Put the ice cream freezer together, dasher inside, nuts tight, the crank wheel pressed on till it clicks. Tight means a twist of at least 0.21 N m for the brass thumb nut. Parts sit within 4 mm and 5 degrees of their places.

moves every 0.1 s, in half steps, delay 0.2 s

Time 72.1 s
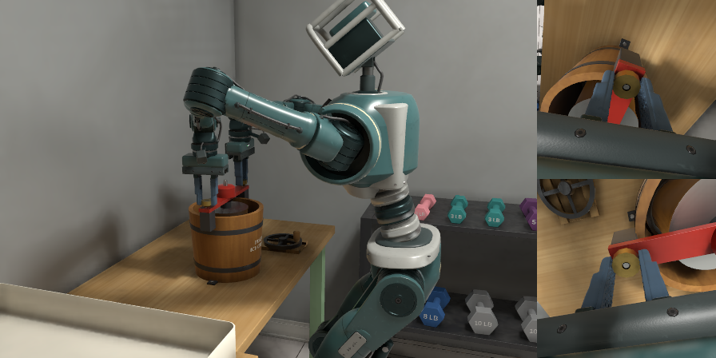C513 R478602661501600501460501408028e524554721 L458602605501600500405501531028e469523534

R499500498502616499500 L498500501500618500500
R499500498502616499500e499492498 L498500501500618500500e495514497
R499500498499616498500 L498500501500616500500
R499500498499616498500 L498500501500616500500
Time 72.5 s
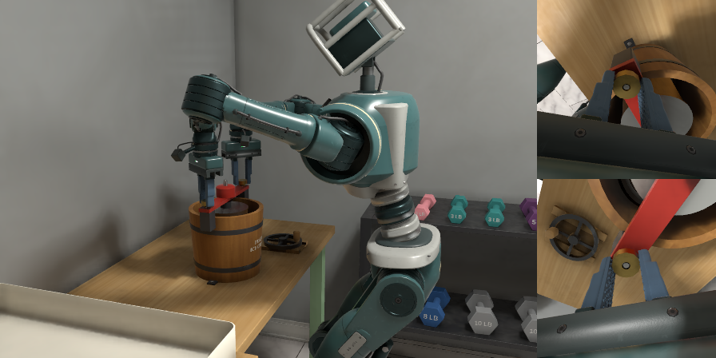C513 R478602662500600501405500468028e524554721 L458602605501600499458501591028e468527533

R498500499499616498500 L499500502500616500500
R498500499499616498500 L499500502499618498500e497510497
R498500499499616498500 L499500502499616498500
R498500499499618498500 L499500502502616499500
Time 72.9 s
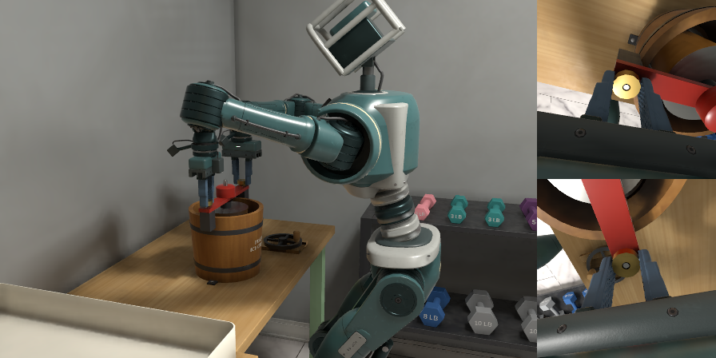C513 R479602662500600501412499548028e524553721 L458602605500600499539500592028e467530532

R498500499499618498500 L499500502502616499500
R496500499499616498500 L499500502502618499500e498510499
R496500499500616500500 L499500502501618498500
R496500499500618500500 L499500502501618498500
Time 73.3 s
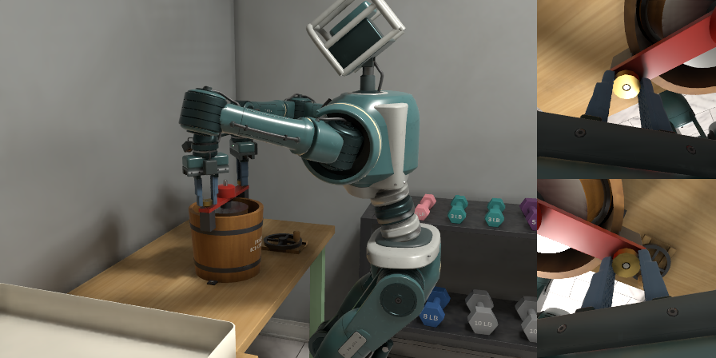C513 R479602661500600501477499597028e524553721 L458602605501600499594500533028e466533532

R496500499500618500500 L499500502501616498500e498512499
R496500501502618499500 L499500502501616498500
R496500501502616499500e500492500 L499500502499616498500
R496500501501616498500 L499500502499616498500
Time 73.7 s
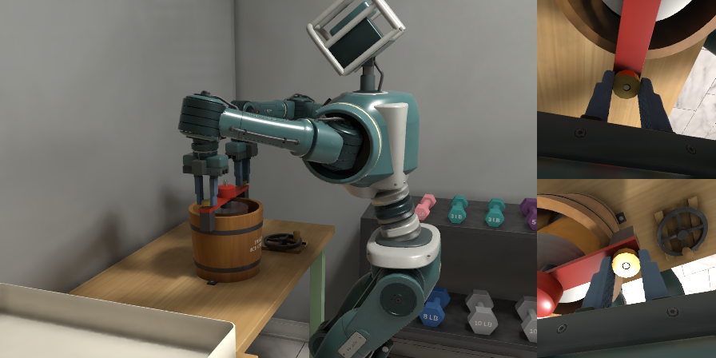C513 R479602661500600501557499582028e524553721 L458602605500600499588499452028e466535531

R496500501501616498500 L499500502499618498500e498506501
R496500501501612498500 L499500502499612498500
R498500501501584498500 L499500502500584500500
R498500501501552498510 L499500502500552500510
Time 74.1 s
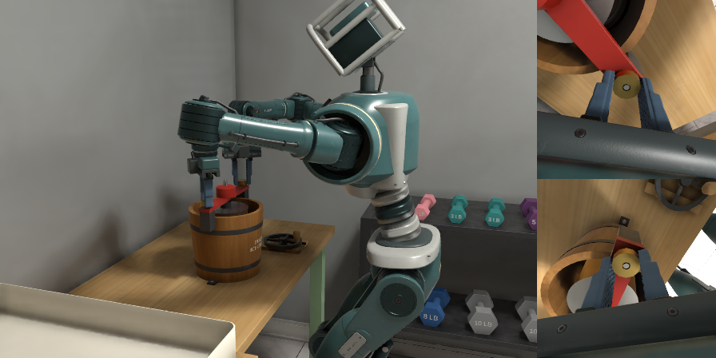C513 R479602661500600501599500514028e524552721 L458602605501600500523499403028e465537531

R498500501499524498500 L499500502500524500500
hold
R501500502
R501500502502492499500 L502500499500494500500
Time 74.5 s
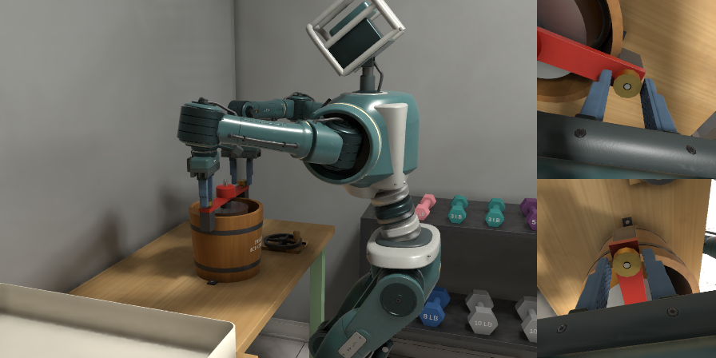C513 R478602661500600501595500470038e524552721 L458602605501600500480500402038e465539531

R501500502500456500500 L500500500500462500500
R500500500500416500500 L500500500500424500500e502488501
R500500500500396500500 L500500500500404500500
R500500500499392502500 L500500500500402500500
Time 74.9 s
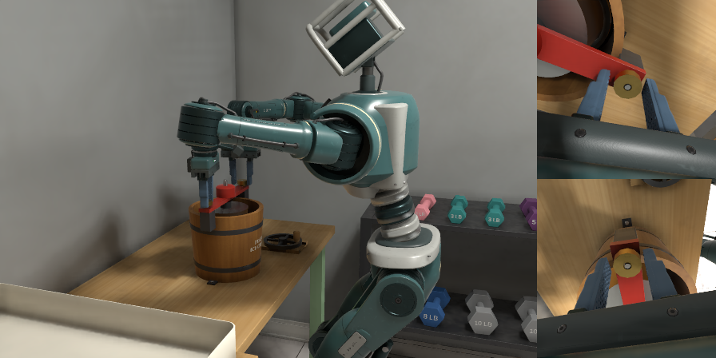C513 R478602661500600501598500482038e524552721 L458602605501600500490500400038e465538531

R500500500499390502500e503498503 L500500500500402500500
R500500500500388500500 L500500500500400500500
R502500499500390500500 L500500500500402500500
R502502499498390501500 L500502500500402500500
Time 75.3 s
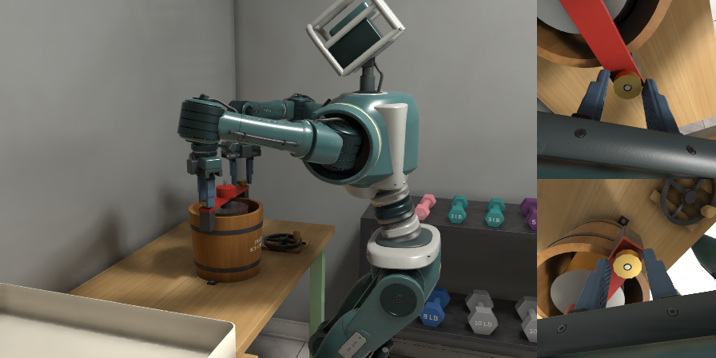C513 R478602661500600501584499555038e524552721 L458602605501600499556499417038e465536531

R501500502498390501500 L498498501500400500500e504488501
R500500500501390502500e500498500 L500498500500400500500
R500498500501390502500 L500500500498402501500
R500498500500390500500 L500500500498402501500
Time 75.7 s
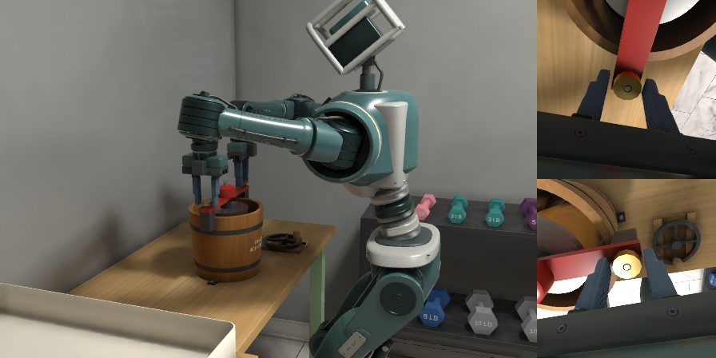C513 R478602661501600501520499598038e524553721 L458602605501600500596499474038e466534532

R498500501498388501500 L500500500500400500500
R498502501498390501500 L500500500500402500500e504486501
R500500500500390500500 L499500498500402500500
R501500502500390500500 L498500501501402502500
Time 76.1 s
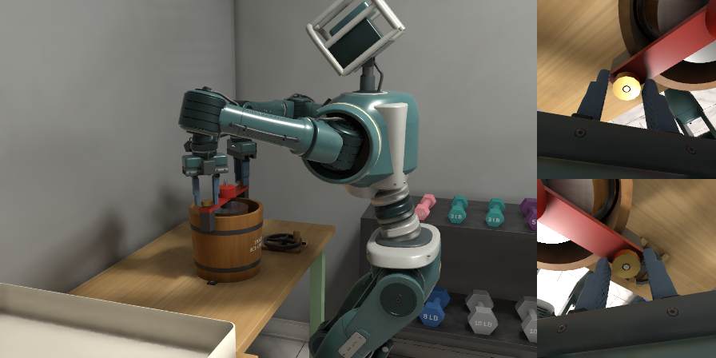C513 R478602661500600501444499583038e524553721 L458602605501600499590499543038e466533532

R500500500498390501500e503496503 L500500500500400500500
R500500500498390501500 L500500500498400501500
R500500500501390502500 L500500500498402501500
R500500500501390502500 L500500500500402500500e505484503
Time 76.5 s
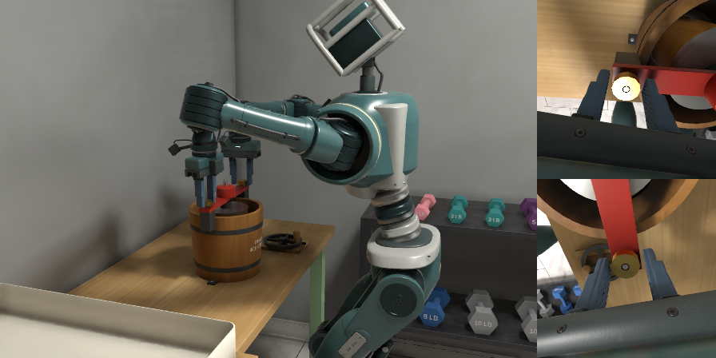C513 R478602661501600501402500519038e524553721 L458602605501600500541500591038e467530532

R500500500500390500500 L499500498500402500500
R500500500500390500500 L501500498500402500500
R500500500498390501500 L502500499500402500500
R499500498498390501500 L500500500498400501500
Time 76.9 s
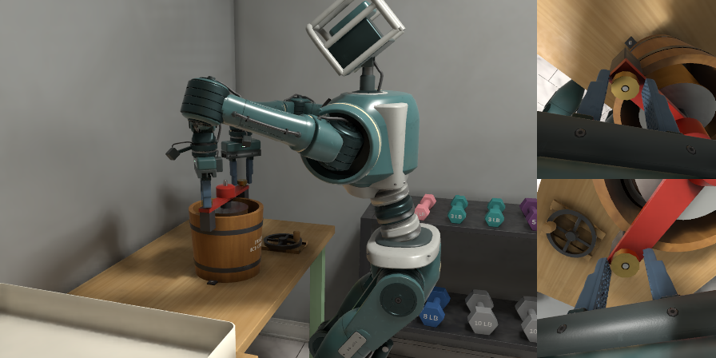C513 R478602661500600501418501443038e524554721 L458602605501600500471501596038e468527533

R500500500500390500500e500496500 L501500502498400501500e505480509
R500500500500396500500 L501500502500406500500
R500500500500422500500 L502500499500430500500
R499500498500454500500 L499500498500456500500
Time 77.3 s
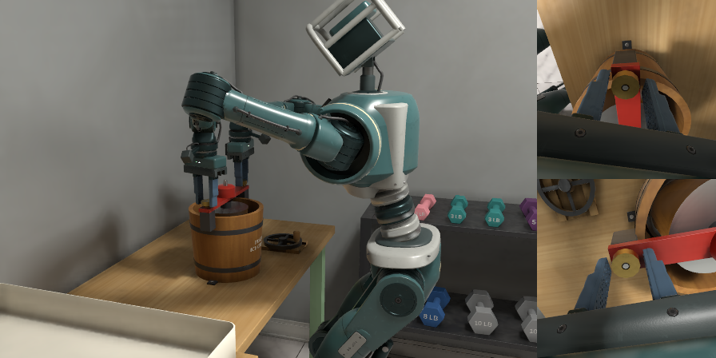C513 R478602661500600501482501402038e524554721 L458602605501600499416501554038e468524534

R498500501500480500500 L500500500500480500500
hold
R500500500
R500500500500500500479 L500500500500500500479
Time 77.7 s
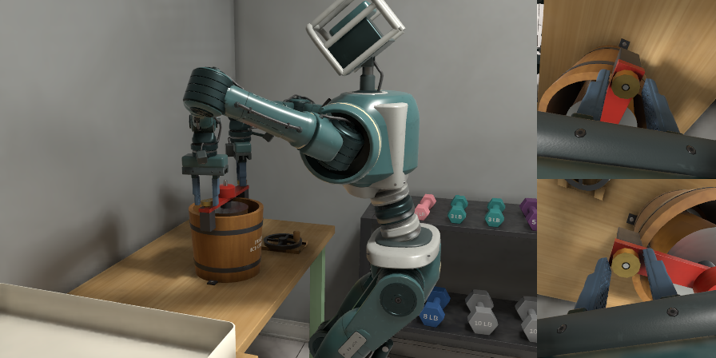C513 R478602661501600501521501402038e524554721 L458602605501600500402501520038e469523535

hold
R500500500
hold
hold
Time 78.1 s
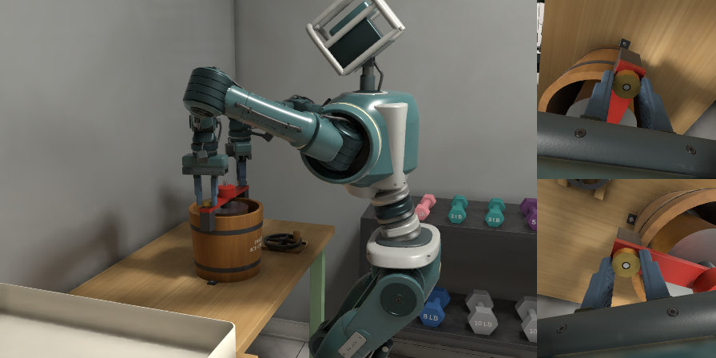C513 R478602661501600501522501402029e524554721 L458602605501600500402501520029e469523535

hold
R500500500500544500500 L498500501500540500500
R500500500500588500500 L498500501500580500500
R500500500500608500500 L498500501500598500500
R500500500502610499500 L498500501500600500500e497510497
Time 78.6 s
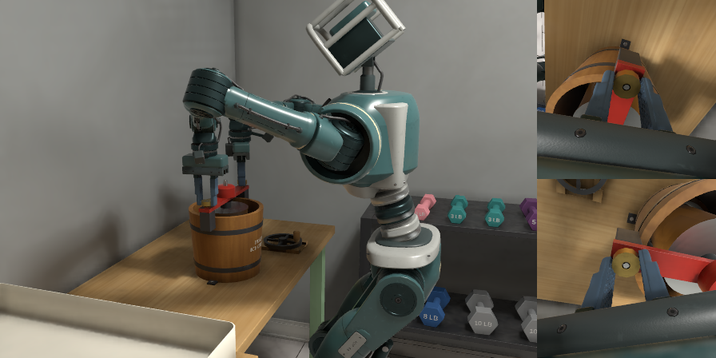C513 R478602661501600501502501400029e524554721 L458602605501600499407501537028e469523535

R500500500502610499500 L498500501500600500500
R500500500502610499500 L498500501500600500500
R499500498499610498500 L496500501502600499500
R499500498499610498500e498492501 L496500501502600499500
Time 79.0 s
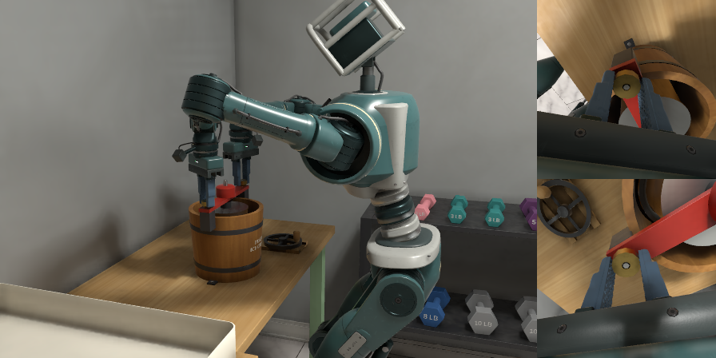C513 R478602661500600501431501428029e524554721 L458602605501600499453501588028e468526534

R499500498499610498500 L496500501500600500500
R499500498501610498500 L496500501502600499500
R499500498501612498500 L497500503502600499500e499510498
R498500499499610498500 L497500503502600499500
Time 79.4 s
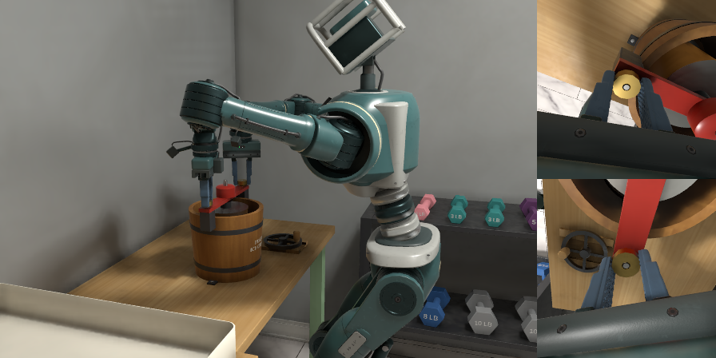C513 R479602662500600501400500498029e525553721 L458603605501600499522501598028e467529533

R497500497500610500500 L497500503502600499500
R497500497500610500500 L497500503502600499500
R497500497500610500500 L497500503502600499500
R498500499500610500500 L497500503502600499500e499506496
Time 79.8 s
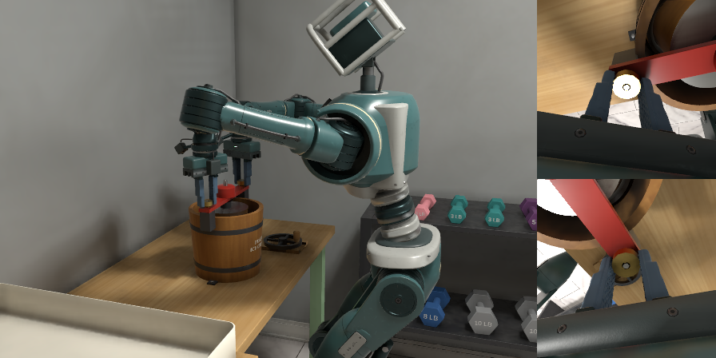C513 R479602661500600502428499570029e524553721 L458603605501600499580500560028e466531532

R496500499500610500500 L497500503502600499500
R496500499500612500500e500492500 L497500503501600498500e499506496
R496500499500610500500 L499500502501600498500
R496500499500610500500 L499500502501600498500
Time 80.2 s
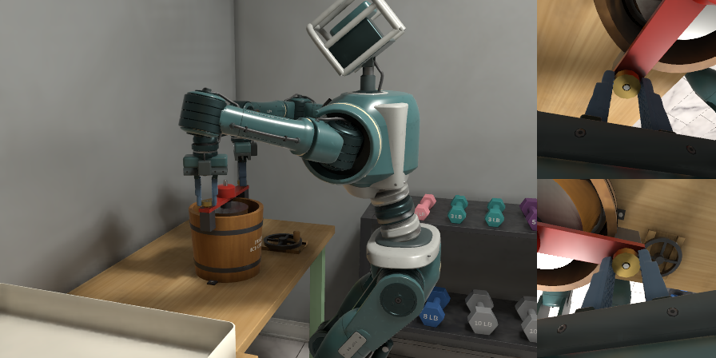C513 R479602661500600501499499600029e524553721 L458603605500600499600500493028e466533532

R496500499500610500500 L499500502501600498500
R496500501502612499500 L499500502501600498500
R496500501501610498500 L499500502499600498500e498504501
R496500501501610498500 L499500502500600500500
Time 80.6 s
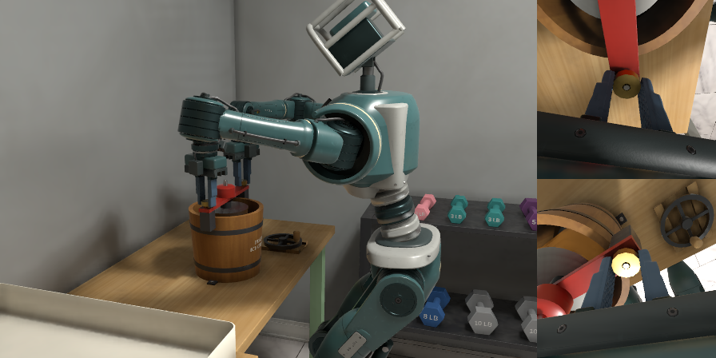C513 R479602661500600501570499571029e524553721 L458603605501600500571499430028e465536531

R496500501501610498500 L499500502500600500500
R497500503501606498500 L499500502500596500500
R499500502502578499500 L501500502500572500500
R499500502502548499510 L501500502500546500510
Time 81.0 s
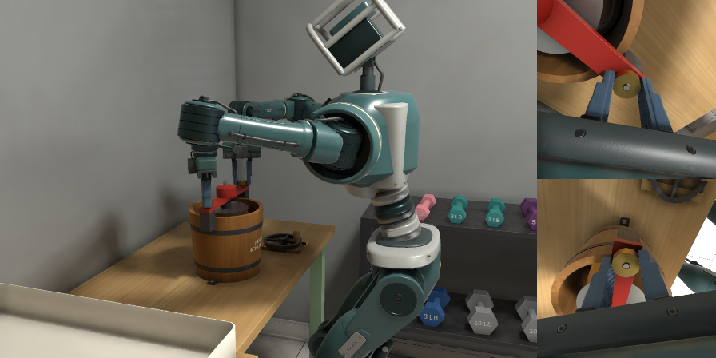C513 R478603661500600501600500492029e524552721 L458603605501600500501500400028e465538531

R499500502499522498500 L501500502500522500500
hold
R500500500500500500500
R500500500502492499500 L500500500499494498500e501494502
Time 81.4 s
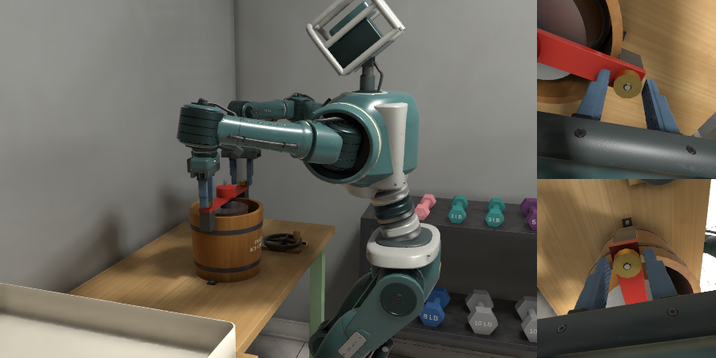C513 R478603661500600500595500470039e524552721 L458603605500600500480500402038e465539531

R500500500500456500500 L500500500500460500500e501492504
R500500500500416500500 L500500500500424500500
R500500500499394502500 L500500500500406500500
R500500500499390502500e500496500 L498500501500402500500e502488501
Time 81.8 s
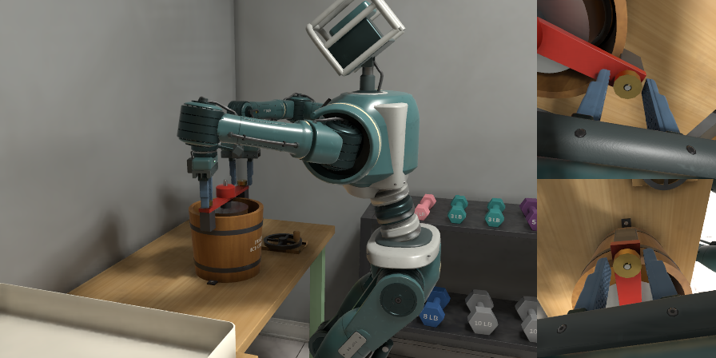C513 R478603661501600501599499490039e524552721 L458603605501600500498500400038e465538531

R500500500500390500500 L498500501500400500500
R500498500500390500500 L500498500500402500500
R500500500498390501500 L500500500500402500500
R501500502499390502500 L500500500498402501500e501488504
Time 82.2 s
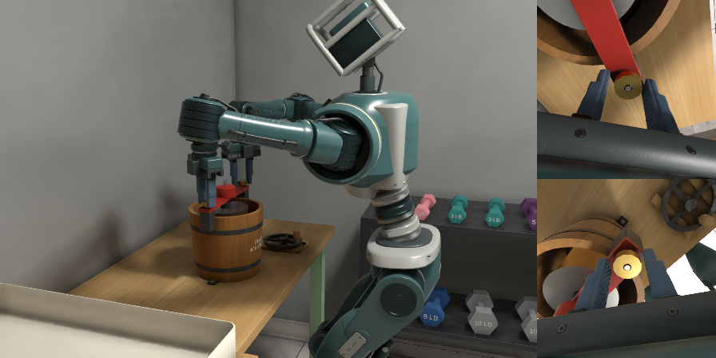C513 R478602661501600501578499563039e524552721 L458603605501600500563499423038e465536531

R501500502501390502500 L500500500498400501500
R500500500500390500500 L500500500500400500500
R499502498500390500500 L499500498500402500500
R500500500498390501500 L499500498500402500500e504486501
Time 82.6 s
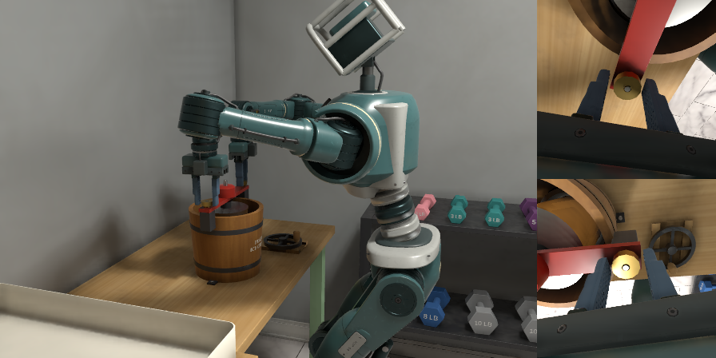C513 R478602661500600501510499600039e524553721 L458603605501600499598499483038e466534532

R500500500498390501500e503496503 L500500500501402502500
R501500502500390500500 L500500500498400501500
R500500500501390502500 L500500500500402500500
R500500500498390501500 L500500500500402500500
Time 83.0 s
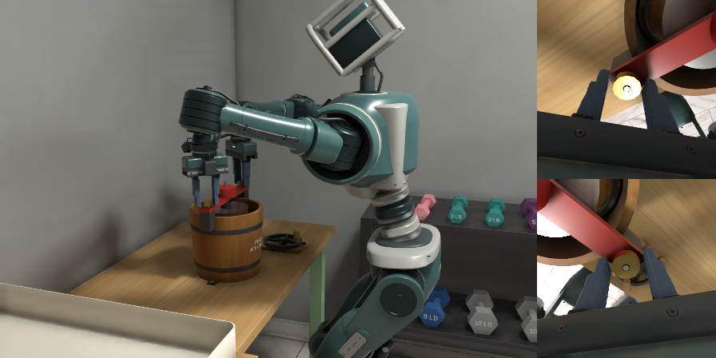C513 R478602661501600501436500577039e524553721 L458603605501600500586499550038e466532532

R500500500498390501500 L500500500500402500500
R500500500500390500500 L500500500498400501500e504482505
R500500500501390502500 L500500500498400501500
R500500500500390500500 L500500500500402500500
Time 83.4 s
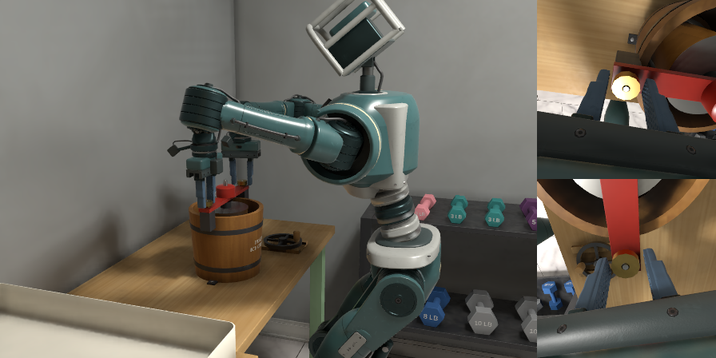C513 R478602661500600501400500509039e524554721 L458603605501600500533500595038e467531532

R500500500498390501500e500496500 L500500500500402500500
R498500499498388501500 L499500498500400500500
R498500501501388502500 L500500500500400500500
R500500500500390500500 L502500499498402501500e506482507
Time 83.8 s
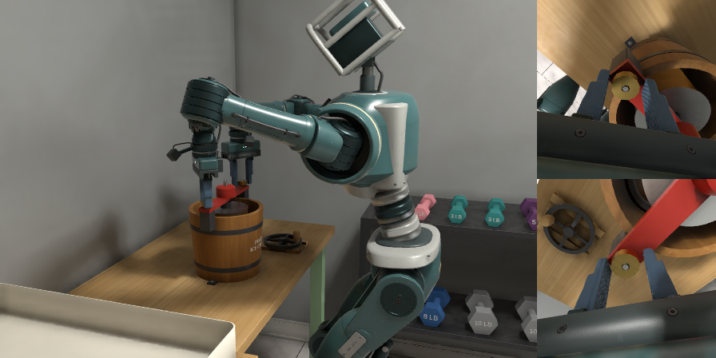C513 R478602661500600501423501436039e524554721 L458603605501600500463501593038e467528533

R500500500500390500500 L502500499498402501500
R500500500498396501500 L500500500500406500500
R500500500498422501500 L500500500500430500500
R500500500500454500500 L500500500500456500500
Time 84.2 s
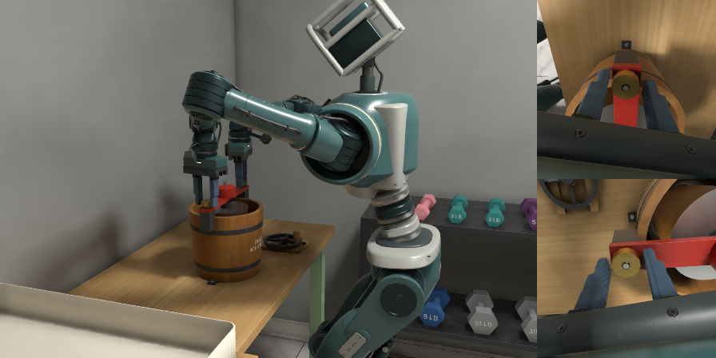C513 R478603661500600501492501400039e524554721 L458603605501600499412501547038e468524534

R500500500500480500500 L501498502500480500500
L500500500
hold
R500500500500500500479 L500500500500500500479
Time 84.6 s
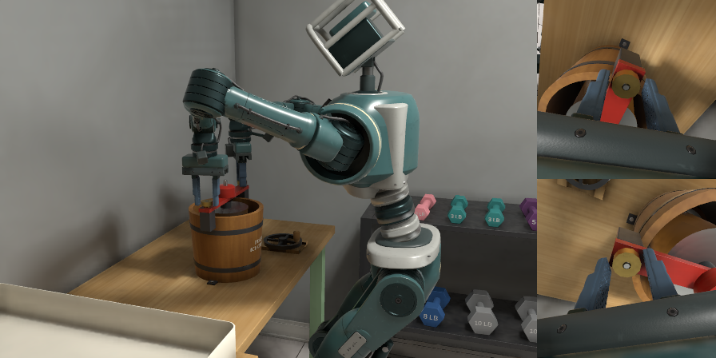C513 R478602661501600501522501402039e524555721 L458603605501600500402501520038e469523535

hold
hold
hold
hold
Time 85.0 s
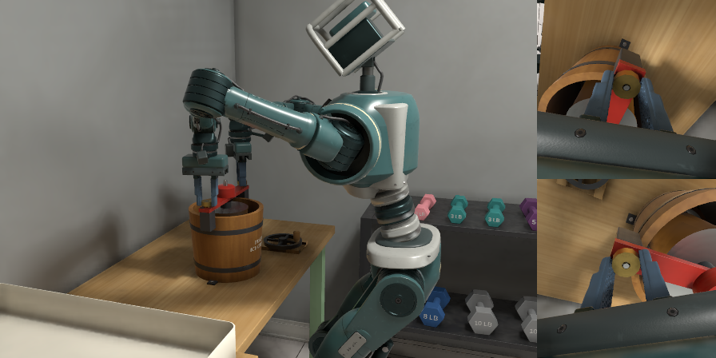C513 R478602661501600501522500402029e524555721 L458603605501600499402501520029e469523535

hold
R500500500502538499500 L498500501500544500500
R500500500502576499500e500492500 L498500501500586500500e496510495
R500500500502592499500 L498500501500608500500
R500500500502592499500 L498500501502610499500
R500500500502594499500 L498500501502610499500
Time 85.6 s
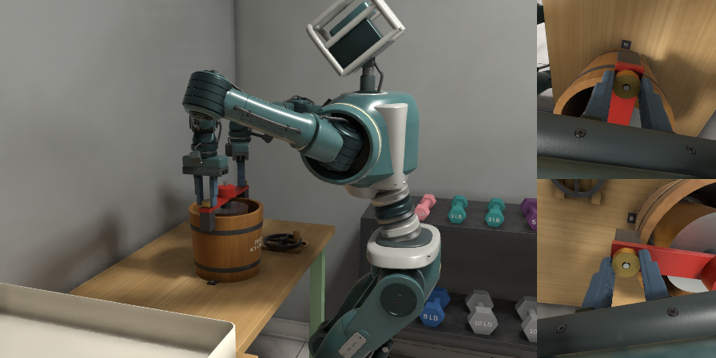C513 R478602661500600501496501400029e524554721 L458603605501600499412501547028e468524534

R500500500501594498500 L498500501500610500500e496512499
R500500500501594498500 L498500501500610500500
R499500498501594498500 L496500501502610499500
R499500498502594499500 L496500501502610499500e497512497
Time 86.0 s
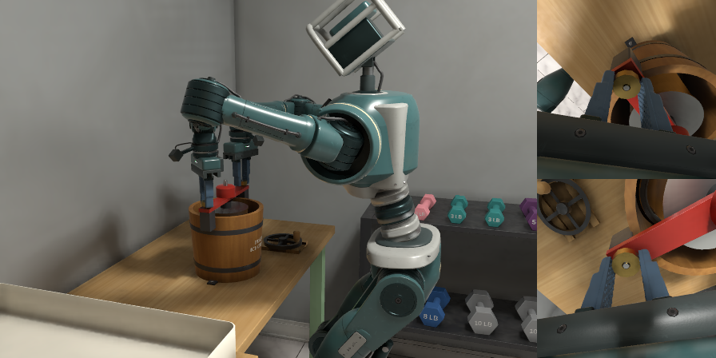C513 R478603661500600501435501424029e524554721 L458603605501600499470501596028e467528533

R499500498500594500500 L497500503502610499500
R499500498499594498500 L497500503502610499500
R499500498499594498500 L497500503502608499500
R499500496499594498500 L497500503502608499500e498510494
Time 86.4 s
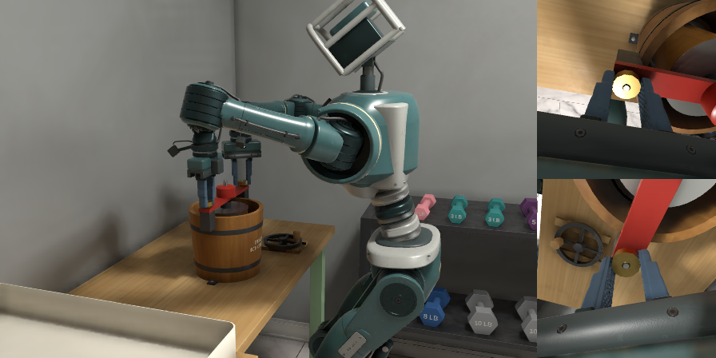C513 R478603662500600501402500481029e524554721 L458603605501600499546501589028e467530533

R497500497499594498500 L497500503502610499500
R497500497499594498500 L499500502502610499500
R497500497499594498500 L499500502501610498500
R497500497500594500500 L499500502501610498500e498508501
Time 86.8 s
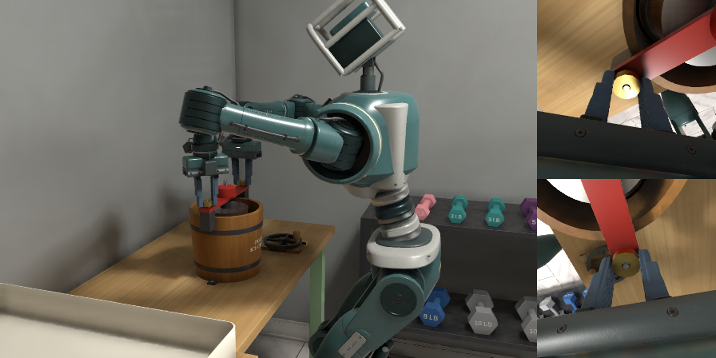C513 R479603662500600501411499546029e524554721 L458603605501600499595500531028e466533532

R496500499500594500500 L499500502501610498500
R496500499500594500500 L499500502501610498500
R496500499500594500500 L499500502501610498500
R496500499500594500500e500492500 L499500502501610498500e499504498
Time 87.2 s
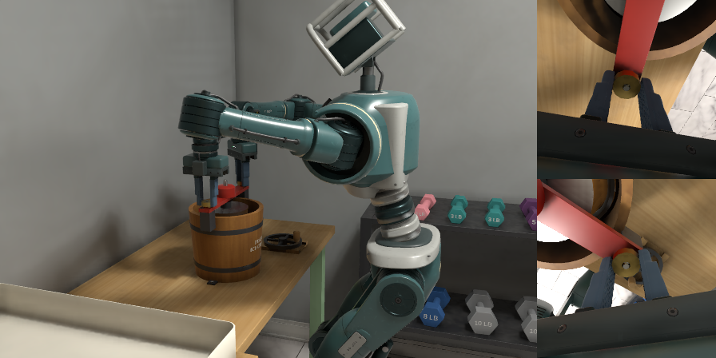C513 R479603661501600501467499595029e524554721 L458603605500600499585499447028e465536531

R496500499500594500500 L499500502499610498500
R496500499500594500500 L499500502500610500500
R496500501502592499500 L499500502500608500500
R496500501502588499500 L499500502500598500500
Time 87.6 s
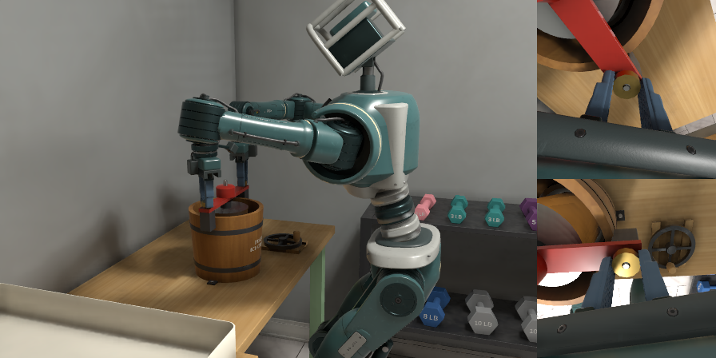C513 R479603661501600501525499597029e524553721 L458603605501600499532499405028e465537531

R496500501502580499500 L499500502500584500500e499502498
R496500501502570499500 L499500502500570500500
R496500501502558499500 L499500502500560500500
R496500501502548499500 L499500502500550500500
